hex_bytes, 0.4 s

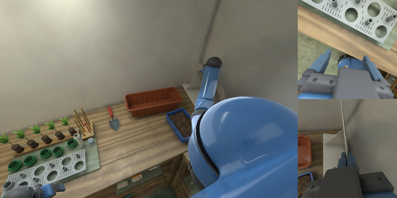R 407 489 790, 26 68 69, 85 -50 18, 7. L -443 715 121, -16 97 20, 78 0 62, 94. Base. Camera 848, 0 68 73, 100 0 0

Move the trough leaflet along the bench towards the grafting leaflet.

6877BAAC491990668DFFF800800800800800800000800800800
